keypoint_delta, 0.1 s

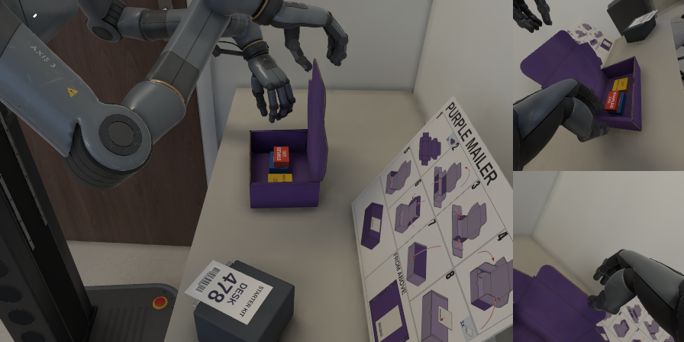R 112 314 786, 33 94 5, 93 -33 13, 32, tips 17 23 123, 26 71 124, 6 72 125, -15 73 121. L 20 507 930, 6 99 -10, -59 11 80, 25, tips 17 -26 123, 25 -67 125, 6 -68 124, -14 -68 121. Base. Camera 1394, -1 59 81, 100 2 0

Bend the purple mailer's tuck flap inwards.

R500501500495501500503498501t500498501i500502500m500501500r500500499 L500500500497500504503499496t500500500i500500499m500500501r500500500 B500500500
